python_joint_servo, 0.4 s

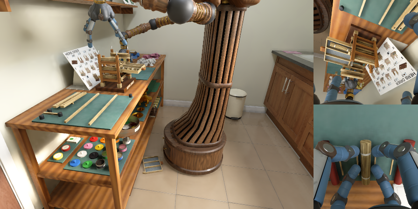R joints 52 79 -104 102 76 -79 20, 661 -263 845, 0 0 -100, 84 54 0, 40, tips 0 -30 179, 30 0 179, 0 30 179, -30 0 179. L joints 66 90 -71 96 103 -98 -91, 674 404 1181, 5 -25 -97, 56 81 -18, 180, tips 0 100 179, 146 0 157, 0 -99 179, -145 0 158. Torso joints 333. Base. Camera 427 1475 1302, -3 -90 -44, -100 4 0
right.servo_j([0.909, 1.379, -1.809, 1.783, 1.329, -1.382, 0.354])
right.gripper.move(0.040)
right.move_thumb(0.000, -0.030, 0.179)
right.move_index(0.030, 0.000, 0.179)
right.move_middle(0.000, 0.030, 0.179)
right.move_ring(-0.030, 0.000, 0.179)
left.servo_j([1.160, 1.569, -1.242, 1.682, 1.799, -1.714, -1.593])
left.gripper.move(0.180)
left.move_thumb(0.000, 0.100, 0.179)
left.move_index(0.146, 0.000, 0.157)
left.move_middle(0.000, -0.099, 0.179)
left.move_ring(-0.145, 0.000, 0.158)
torso.move(0.333)
base.move(0.000, 0.000, 0.000)

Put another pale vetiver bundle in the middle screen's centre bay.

right.servo_j([0.906, 1.353, -1.826, 1.761, 1.301, -1.365, 0.345])
right.move_thumb(0.000, -0.031, 0.179)
left.servo_j([1.159, 1.569, -1.242, 1.680, 1.798, -1.714, -1.594])
left.move_middle(0.000, -0.100, 0.179)
left.move_ring(-0.146, 0.000, 0.158)
